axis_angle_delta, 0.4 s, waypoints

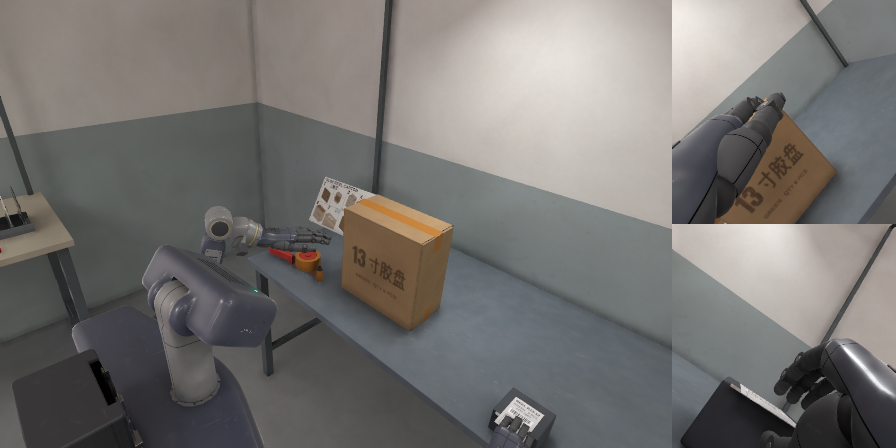R 668 -241 80, 86 13 -49, 49 7 87, 34, tips 15 22 124, 21 72 125, 4 72 125, -13 72 121, -27 74 109. L 450 316 381, 38 -17 -91, -83 37 -42, 29, tips 55 -104 74, 27 -143 97, 4 -153 102, -18 -145 97, -40 -123 85. Base. Camera -104 -448 996, 59 66 -46, 75 -66 2

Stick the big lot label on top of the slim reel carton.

right position: 1.7 0.2 -0.1; rotation: -0.76 0.28 -0.59 0.1; gripper: 2.4; thumb: 0.0 0.6 0.0; index: 0.0 -0.7 0.0; middle: 0.0 -0.6 0.0; ring: 0.0 -0.8 0.0; little: 0.0 -0.8 0.0
left position: 0.0 0.0 0.0; gripper: 3.0; index: 0.0 0.0 0.0; middle: 0.0 0.0 0.0; ring: 0.0 0.0 0.0; little: 0.0 0.0 0.0
